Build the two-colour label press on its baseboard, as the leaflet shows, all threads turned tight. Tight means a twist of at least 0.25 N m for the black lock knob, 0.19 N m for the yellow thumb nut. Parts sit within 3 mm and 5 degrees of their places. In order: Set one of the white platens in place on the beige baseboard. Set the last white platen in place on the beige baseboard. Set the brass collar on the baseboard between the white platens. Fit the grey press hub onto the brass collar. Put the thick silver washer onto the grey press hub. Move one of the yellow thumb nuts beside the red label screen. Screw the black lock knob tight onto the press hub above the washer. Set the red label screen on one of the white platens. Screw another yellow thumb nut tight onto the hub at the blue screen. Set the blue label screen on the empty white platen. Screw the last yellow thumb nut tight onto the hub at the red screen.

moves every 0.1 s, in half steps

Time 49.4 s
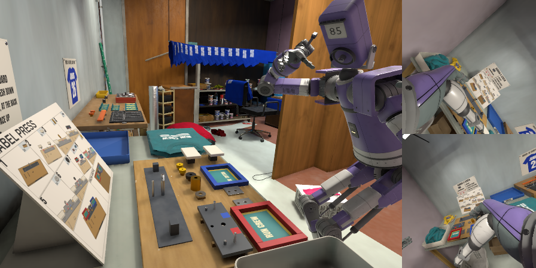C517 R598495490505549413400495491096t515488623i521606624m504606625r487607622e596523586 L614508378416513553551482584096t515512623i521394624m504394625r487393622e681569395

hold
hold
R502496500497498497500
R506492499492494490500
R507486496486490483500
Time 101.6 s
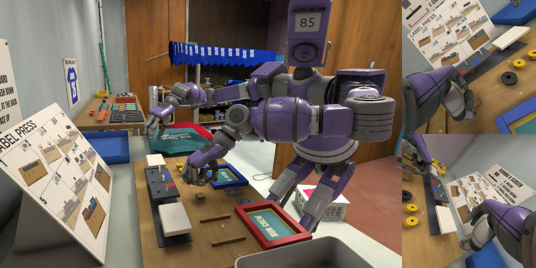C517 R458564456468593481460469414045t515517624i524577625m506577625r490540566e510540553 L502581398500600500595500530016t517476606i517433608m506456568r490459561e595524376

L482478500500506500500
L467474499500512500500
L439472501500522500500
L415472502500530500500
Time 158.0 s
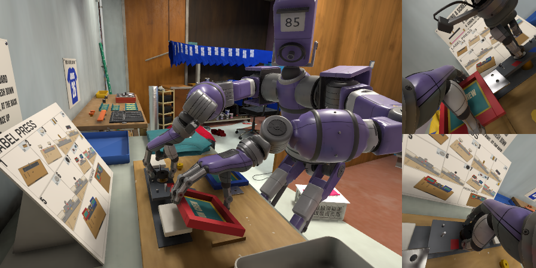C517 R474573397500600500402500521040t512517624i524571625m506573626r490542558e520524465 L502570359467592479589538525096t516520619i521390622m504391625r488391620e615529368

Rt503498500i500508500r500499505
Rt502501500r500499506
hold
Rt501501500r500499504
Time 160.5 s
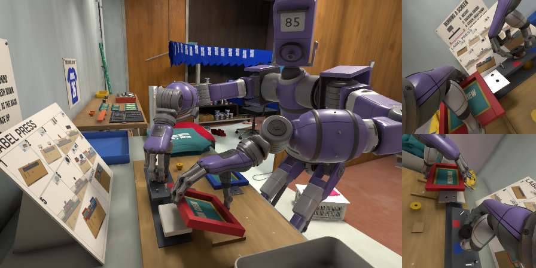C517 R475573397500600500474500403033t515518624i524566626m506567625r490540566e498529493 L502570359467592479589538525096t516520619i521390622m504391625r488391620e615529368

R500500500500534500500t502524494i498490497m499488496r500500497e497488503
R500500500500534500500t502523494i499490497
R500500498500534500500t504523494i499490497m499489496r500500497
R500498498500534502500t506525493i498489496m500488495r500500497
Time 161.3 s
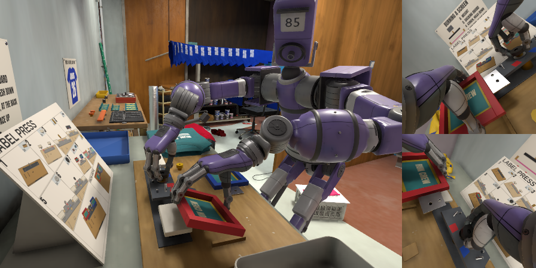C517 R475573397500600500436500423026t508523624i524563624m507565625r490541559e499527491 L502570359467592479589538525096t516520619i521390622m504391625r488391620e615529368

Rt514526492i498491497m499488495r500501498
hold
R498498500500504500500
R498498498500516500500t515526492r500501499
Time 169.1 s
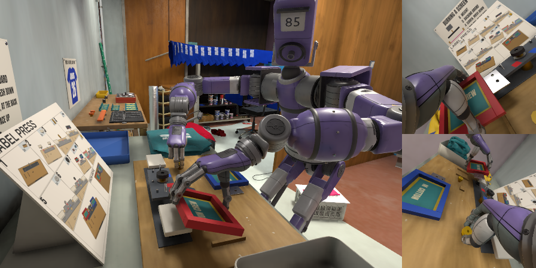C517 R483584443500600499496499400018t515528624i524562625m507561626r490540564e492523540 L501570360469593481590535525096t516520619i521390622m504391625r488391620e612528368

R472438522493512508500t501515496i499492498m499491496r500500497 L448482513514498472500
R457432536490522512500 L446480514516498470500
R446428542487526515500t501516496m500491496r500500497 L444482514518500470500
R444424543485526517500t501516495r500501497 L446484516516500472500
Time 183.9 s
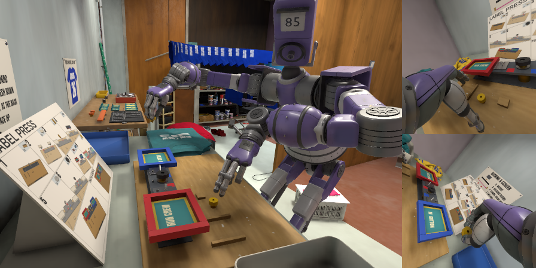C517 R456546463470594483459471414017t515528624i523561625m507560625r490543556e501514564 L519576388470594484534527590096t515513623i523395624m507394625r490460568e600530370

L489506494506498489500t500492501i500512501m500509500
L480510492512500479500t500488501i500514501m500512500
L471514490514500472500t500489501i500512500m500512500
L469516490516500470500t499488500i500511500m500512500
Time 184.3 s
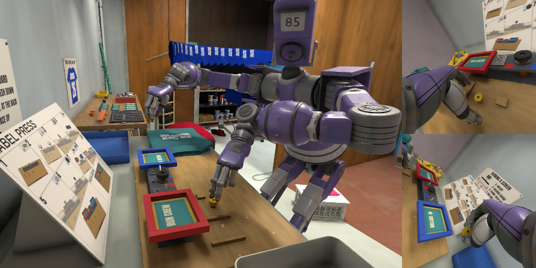C517 R456546463470594483459471414017t515528624i523561625m507560625r490543556e501514564 L515579387485599492537513592076t516500625i523411625m506407625r490460566e596529372

L472520492516500472500t499488500i500511500m500512500
L476522491513500477500t500489500i500512500m500512500e464494514
L484528493509500484500t500489500i500511500m500512500e477498509
L495530497t500489500i500505500m500510500
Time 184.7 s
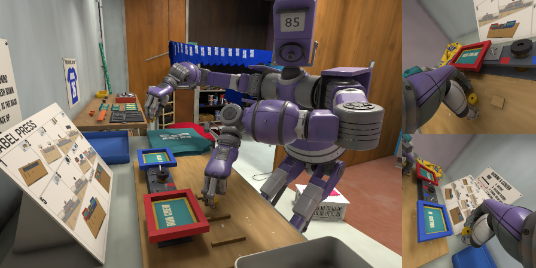C517 R456546463470594483459471414017t515528624i523561625m507560625r490543556e501514564 L511583386500600500538500593052t515488625i523423626m506420625r490460566e589528374

L500522500i500503500m500505500
Lt500497500m500503500
Lt500501500
Lt501495499i500504499m500505499r500500499
Lt500498500i500501500m500501500r500501500
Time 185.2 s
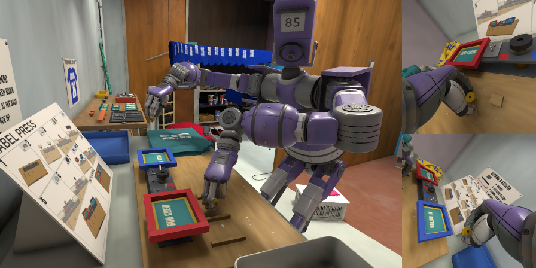C517 R456546463470594483459471414017t515528624i523561625m507560625r490543556e501514564 L511586386500600500538500593039t515481624i523427625m506427625r490460566e588530375

Lt500499500r500500501
Li500498500r500500501
Lm500499500
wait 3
Lt500495500i500504500m500505500
hold
Lt500495500m500505500
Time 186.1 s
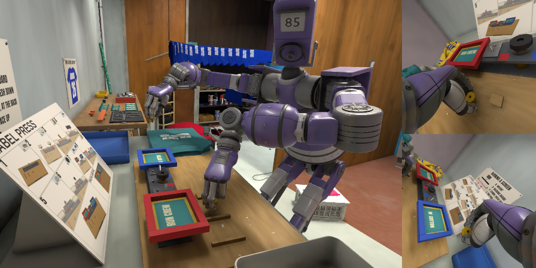C517 R456546463470594483459471414017t515528624i523561625m507560625r490543556e501514564 L511586386500600500538500593034t515478624i523428625m506429625r490460567e588530375

Lt500495500i500504500m500505500
Lt500496500i500504500m500505500
Lt500496500m500505500
Lt500496500i500504500m500505500
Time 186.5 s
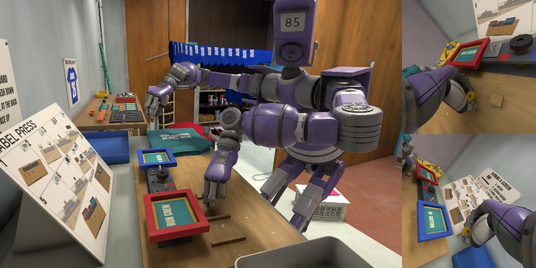C517 R456546463470594483459471414017t515528624i523561625m507560625r490543556e501514564 L511586386500600500538500593022t515472625i523434625m506436625r490460567e588530375

Lt499500500i500504500m500501500
Lt500501500
Lt500497499i500499500m500502499
Lt501488497i500502499m500506498r500500498
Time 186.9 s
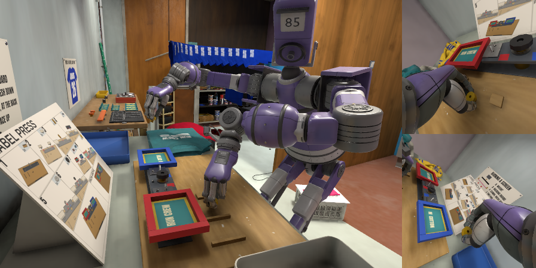C517 R456546463470594483459471414017t515528624i523561625m507560625r490543556e501514564 L511586386500600500538500593021t515473625i523436625m506437626r490460567e588530375

Lt502482495i499505498m499508497r500500497
R501502496 L500496500i499507498m499508497
R506508478503494497500i499492497 L500476500r500500497
R511516459507484494500 L498454500498500500500t500486496m500508497r500500497
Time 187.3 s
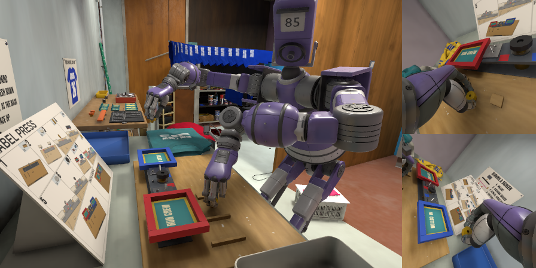C517 R456547461471594483460472413017t515528624i523561625m507560625r490543555e500514562 L512584386500600500538500593018t516469624i523436625m506438625r490460563e589529375

R516522439509476492500 L496442499495508505500
R519528426510472490500 L496444501493516508500r500500497
R521530418512470489500e472492420 L496458499490524510500
R521530420512470491500 L496482499488528511500r500499497
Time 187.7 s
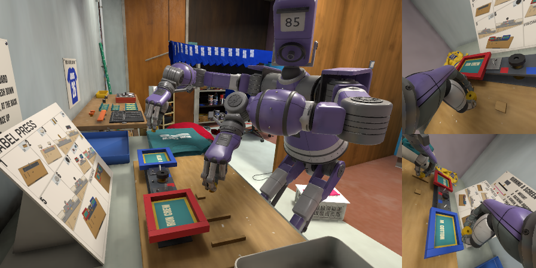C517 R460552449479597485474480406017t515528624i524561625m507560625r490543555e494513549 L511573386496600497545505589018t516469624i523436625m506438625r490460560e591524373

R521532418512468491500 L496492499488532513500
R522532422512470489500 L496498499488530511500
R521528420512470489500 L494494499486530513500r500499498
R521530420512470489500 L494496501486532513500
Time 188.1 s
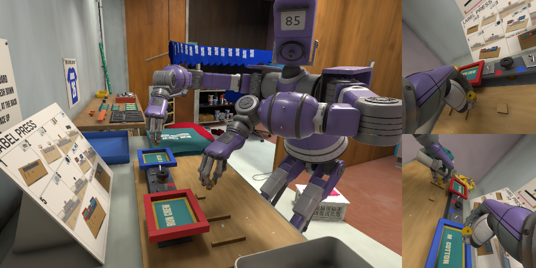C517 R466559429491599492498492400017t515528624i524561625m507560625r490543555e491515528 L509571385484598488564519574018t516469624i523436625m506438625r490459558e598525371

R520530422512470491500 L496496499488532513500
R519528426510472492500 L495494497488530513500r500499499e535500490
R516522439509476492500e518512404 L495494497488526513500
R510516459505484495500e518504433 L498496498492520510500
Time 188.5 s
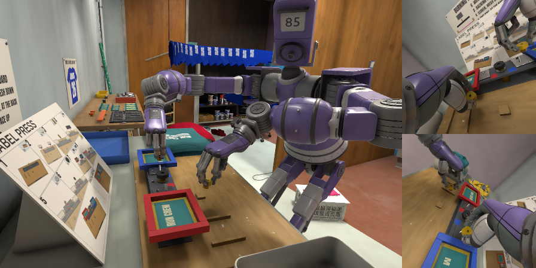C517 R470566414499600499518499402017t515528624i524561625m507560625r490543555e493520505 L507570384473595484576532556018t516469624i523436625m506438625r490457556e605525369

R505506476502492500500 L498496500495512505500
hold
Lt499486496
hold
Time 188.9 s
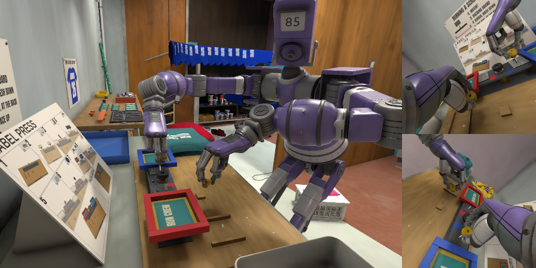C517 R471566411500600500522500402017t515528624i524561625m507560625r490543555e495520500 L507570385469594483578535551018t516469624i523436625m506438625r490457556e607525368

hold
R498502502
R497506505500500498500
R498510502
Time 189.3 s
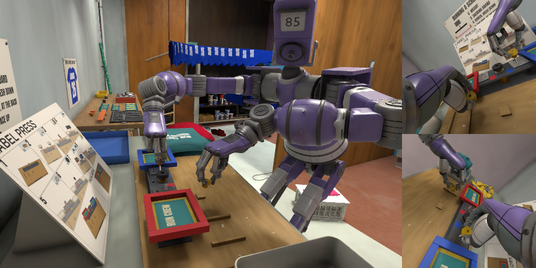C517 R471567412500600500522500402017t515528624i524561625m507560625r490543555e495520501 L507570385469594483578535552018t515469624i523436625m506438625r490457556e607525368

R500510500
R500510500
R500510500
R500506500
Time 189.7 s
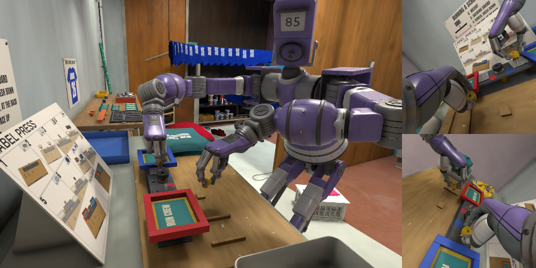C517 R471569412500600500522500402017t515528624i524561625m507560625r490543555e495521501 L507570384470594483578535552018t515469624i523436625m506438625r490457556e607525368

hold
hold
R500506500
R500510500
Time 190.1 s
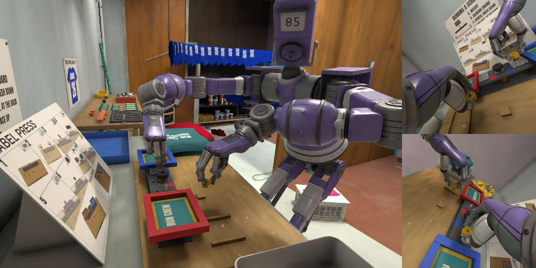C517 R471570412500600500522500402017t515528624i524561625m507560625r490543555e495522501 L507570385470594483578535552018t515469624i523436625m506438625r490457556e607525368

R500512500
R500512500500502500500
R500508500500516500500t502521493m499488494
R500504502500530500500
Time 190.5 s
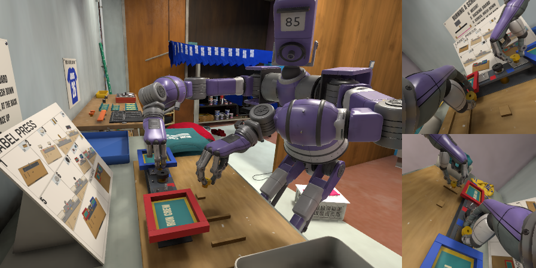C517 R471572412501600500517500402017t515528624i524561625m507560625r490543555e494522502 L507570385469594483578535552018t515469624i523436625m506438625r490457556e607525368

R498504502500538500500
R498504500500540500500
R498504500500540500500e496470517
R498504500500540500500
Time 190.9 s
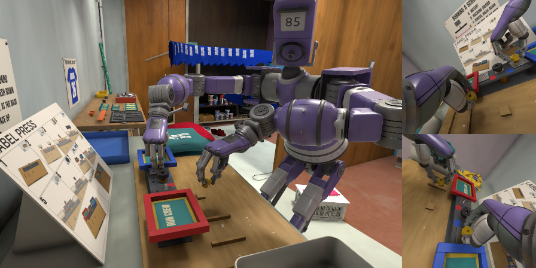C517 R471572412500600499489499401017t516528624i524561625m506560625r490543555e493518507 L507570385469594483578535552018t515469624i523436625m506438625r490457556e607525368

R498504502500540500500
R498502502500542500500 L500502500
R498504500502542500500
R498504500502540500500
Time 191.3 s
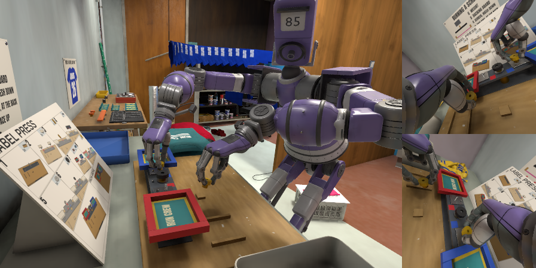C517 R470572412500600499464500407017t516529624i524561625m506560625r490543555e493513507 L507570385470594483578535552018t515469624i523436625m506438625r490457556e607525368

R498502502500540500500
R498504502500540500500
R500504500500540500500
R500502500500540500500
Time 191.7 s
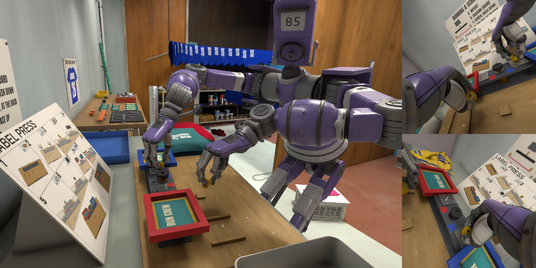C517 R470572412500600499439500421017t516528624i524561625m506560624r490543555e494510505 L507570385470594483578535552018t515469624i523436625m506438625r490457556e607525368

R498502500500540500500
R498504500502540502500e511486473
R498502502502540502500
R498502502500538500500t500516495i499494498m499491496 Lt501486496i499507498
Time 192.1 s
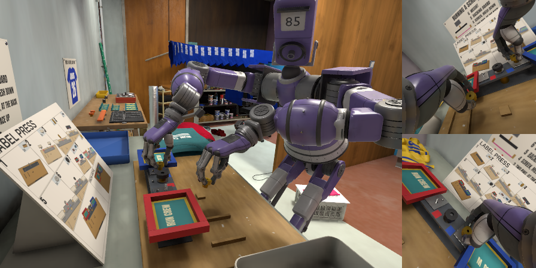C517 R470572412500600500417500444017t516528624i524561625m506560624r490543555e496508500 L507570385469594483578535552018t515469624i523436625m506438625r490457556e607525368

R498502500500524500500t500505499i500498500m500497499
Rt500499500i500501500m500501500
Rt500499500
Rt500499500i500502500m500502500
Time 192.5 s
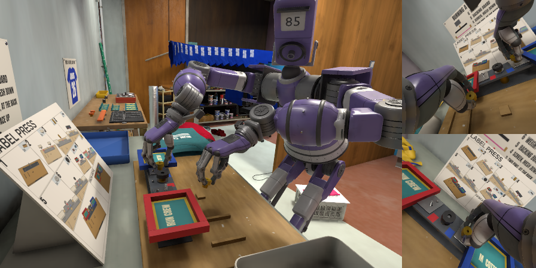C517 R470572412500600499411500454020t516526624i524562625m506561625r490543555e496508498 L507570385470594483578535552018t515469624i523436625m506438625r490457556e607525368

Rt500498500i500503500m500502500
R499500496t500495500i500507500m500508500r500499502
R491498477500496500500t499489500i500512500m500513500r500499505
R481498459500492500500t499486500i500516500m500517500r500497506
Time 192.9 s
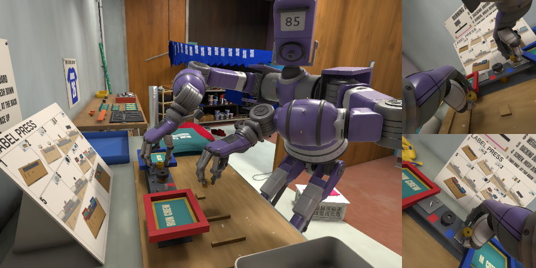C517 R470572412500600500412500453028t516523624i524567625m506566625r490543556e497508497 L507570385470594483578535552018t515469624i523436625m506438625r490457556e607525368

R477498458t500486499i500515500m500516500r500498507
R473500469t500491499r500499505
R470500486t500494499r500500504
R467500499t500499500
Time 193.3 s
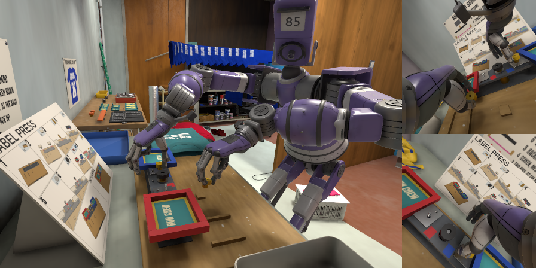C517 R465572404500600500413500450064t516504624i524583625m506583625r490540564e500512490 L507570384470594483578535552018t515469624i523436625m506438625r490457556e607525368

R471500508t498501500
R473500518500500500500t495504500
R479502527t492505500
R487502534t489506501e486490532
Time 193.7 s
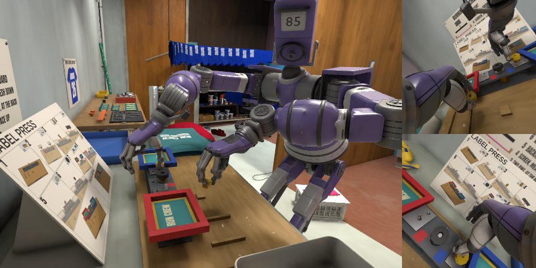C517 R460571405501600499413500451065t528504624i524584625m506584625r490540566e499512491 L507570384469594484578535552018t515469624i523436625m506438625r490457556e608525368

R495502536e487484534
R502504538t482502501m500500501
R511504532t478498500
R516506527t474493500
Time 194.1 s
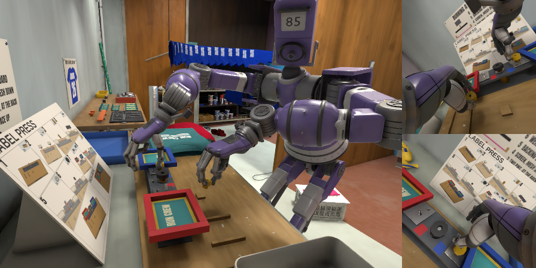C517 R462571408501600498412500452052t535517624i524584625m506584625r490540566e497510495 L507570384469594484578535552018t515469624i523436625m506438625r490457556e608525368

R518506517t470488500
R515506505t470489499
R506504489t472499496
R505502474t496501499
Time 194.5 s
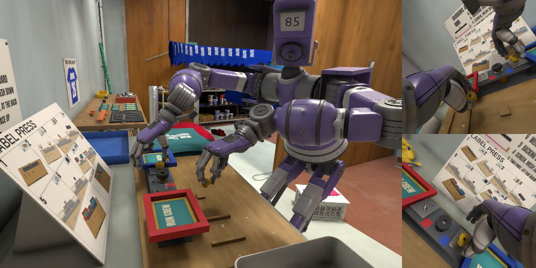C517 R465572409500600500413500451064t503505623i524584625m506584626r490540566e497510495 L507570385470594483579535551018t515469624i523436625m506438625r490457556e607525368

R498500474t510503501
R489500480t514505502
R481500486t516508502
R471502490t513512501
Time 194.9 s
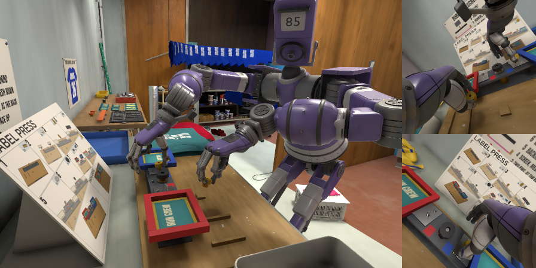C517 R464571405501600500413501450066t515503624i524584625m506584626r490540566e500511491 L507570385469594483578535552018t515470624i523436625m506438625r490457556e607525368

R468504505t506511501
R475502516t501508500
R485502524t497503500
R494502528t494499500
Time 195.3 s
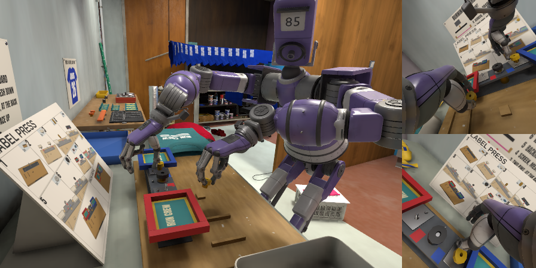C517 R459572406501600500413500451052t524517624i524584625m506584626r490540566e499512491 L507570384469594483578535552018t515469624i523436625m506438625r490457556e607525368

R502502528t492495501
R512504526t490490501e490486529
R523504520t491486501
R531504510t494484500
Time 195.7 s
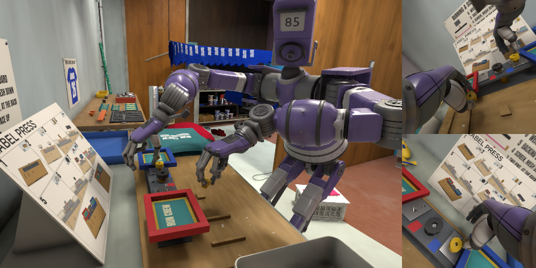C517 R461572411500600500413500451051t513518624i524584625m506584626r490540566e497510497 L507570385470594483578535551018t515469624i523436625m506438625r490457556e607525368

R530502496t499486499
R526502486t502490499
R516500478t503497500
R507500476t504501500 Lt500487497i499508498
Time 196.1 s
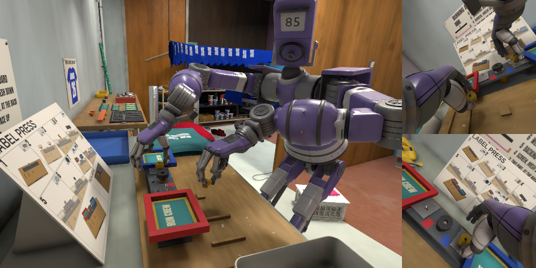C517 R466572409500600500413500450065t512504624i524584625m506584626r490540566e497510495 L507570385470594483578535552018t515469624i523436625m506438625r490457556e607525368

R495500477t503504501
R488500480t503506501
R479500486t503509501
R472500494t502511500
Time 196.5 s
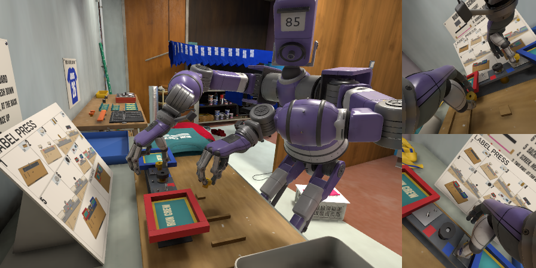C517 R465572405501600500413501450067t515502624i524584625m506584626r490540566e499512491 L507570385469594483578535552018t515470625i523437625m506439625r490457556e607525368

R470500504t499512500
R473502516t496511500
R479502525t493508500
R488502531t490503500e487490527
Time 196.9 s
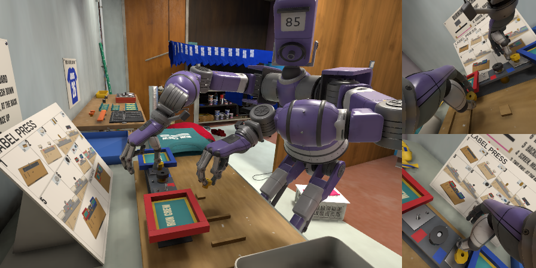C517 R460572405501600500413500451054t523515624i524584625m506584626r490540566e499512491 L507570384469594483578535552018t515470625i523437625m506439625r490457556e607525368

R502502530t489497500
R514504526t491492500
R522504518t495490500
R526502509t498488500
